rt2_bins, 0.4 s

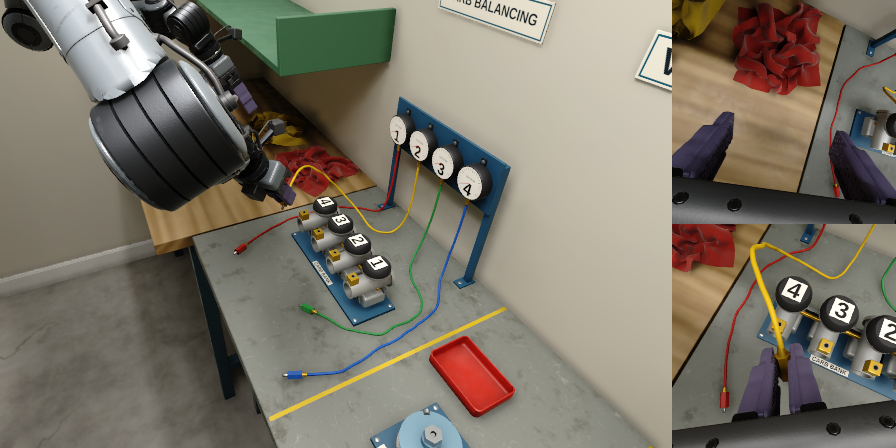R 360 -160 998, 56 22 -80, 54 -83 15, 14. L 384 164 1069, 44 -11 -89, 12 -98 18, 94. Base. Camera 92 -834 1506, 39 67 -63, 88 -47 4

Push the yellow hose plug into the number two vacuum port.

0 137 101 164 158 83 106 254 128 128 128 128 128 128 0 128 128 128
